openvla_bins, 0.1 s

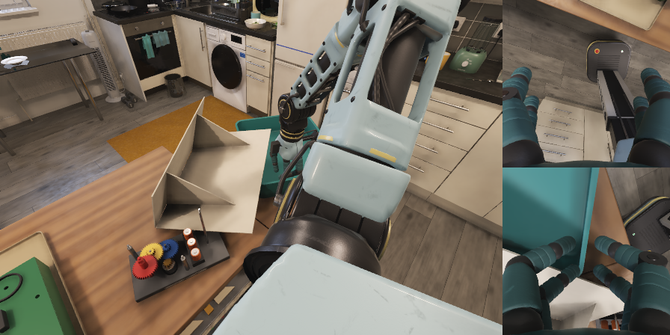R 98 11 702, -3 69 72, 37 68 -64, 19, tips 19 -19 129, 19 17 129, -19 16 129, -19 -15 129. L -347 319 70, 0 72 70, 42 -63 65, 112, tips 19 66 131, 19 -66 131, -19 -66 131, -19 66 131. Base. Head -65 44. Camera 622, 0 -72 -70

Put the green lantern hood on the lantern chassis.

127 130 123 137 112 125 11 128 127 128 128 129 129 128 130 129 128 126 129 128 128 128 128 128 128 255 128 128 128 128 128 128 128 128 128 128 128 128 128 128 128 128 128
